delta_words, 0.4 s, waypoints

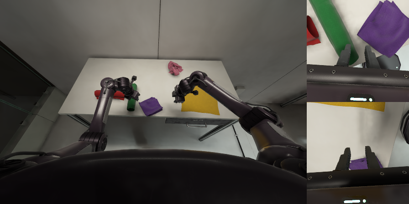R 161 646 427, -9 96 26, 1 26 -97, 32. L -133 642 429, 13 97 22, 87 -1 -50, 31. Base. Head 0 58. Camera 1641, 0 85 53, 100 0 0

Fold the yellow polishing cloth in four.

R right 0 tipaway 0 L right 0 tipaway 0 B513424526 E500500
